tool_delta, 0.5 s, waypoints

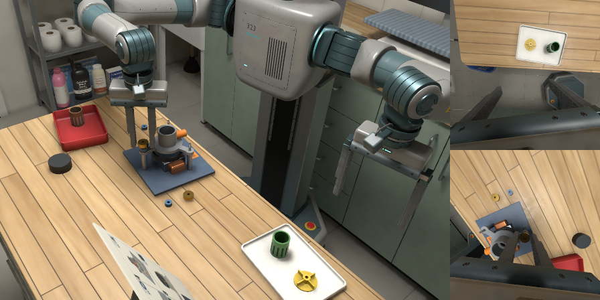R -171 674 880, 0 100 0, -100 0 -4, 35. L 324 610 622, 0 100 0, -78 -1 63, 128. Camera 777, 3 62 79, 100 -5 0

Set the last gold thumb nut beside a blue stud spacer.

R500500500500500644500 L500500500
